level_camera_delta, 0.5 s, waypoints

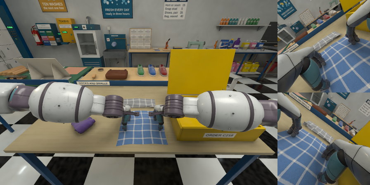R 122 500 459, 0 100 0, -6 0 100, 57, tips 21 19 153, 34 96 155, 9 96 154. L -77 500 457, 1 100 0, -4 0 -100, 56, tips 21 -19 153, 34 -95 155, 9 -96 154. Base. Head 0 32. Camera 520, 0 52 85, 100 0 0

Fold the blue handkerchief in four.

R501505501500500500485t501505500i500490500m500490500 L500503502500500500483t500493500i500511500m500509500 B500500500 E500500
